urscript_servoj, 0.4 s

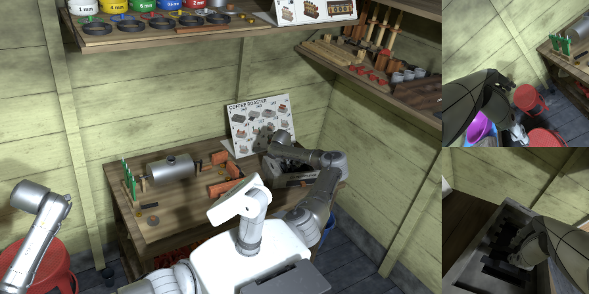R joints 63 77 -80 80 64 -87 134, 628 -680 72, 13 -2 -99, -34 -94 -2, 8, tips 16 37 135, 26 60 136, 7 62 135, -11 46 60. L joints 10 86 26 129 85 -92 39, 483 469 322, 0 0 -100, -100 0 0, 104, tips 9 10 133, 25 -112 135, 7 -113 135, -11 -113 131. Torso joints 649. Base. Camera -444 415 1202, 70 -43 -58, -48 -88 7
servoj([1.1052, 1.3509, -1.3892, 1.3930, 1.1137, -1.5240, 2.3372]) # right
rq_move(235) # right
set_thumb([0.016, 0.037, 0.135]) # right
set_index([0.026, 0.060, 0.136]) # right
set_middle([0.007, 0.062, 0.135]) # right
set_ring([-0.011, 0.046, 0.060]) # right
servoj([0.1719, 1.5026, 0.4506, 2.2467, 1.4820, -1.5997, 0.6878]) # left
rq_move(0) # left
set_thumb([0.009, 0.010, 0.133]) # left
set_index([0.025, -0.112, 0.135]) # left
set_middle([0.007, -0.113, 0.135]) # left
set_ring([-0.011, -0.113, 0.131]) # left
set_torso([0.649])
set_base([0.000, 0.000, 0.0000])

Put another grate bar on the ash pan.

servoj([1.1095, 1.3549, -1.3857, 1.3967, 1.1157, -1.5305, 2.3331]) # right
rq_move(229) # right
set_thumb([0.016, 0.036, 0.135]) # right
set_index([0.025, 0.062, 0.136]) # right
set_middle([0.007, 0.063, 0.135]) # right
set_ring([-0.011, 0.046, 0.061]) # right
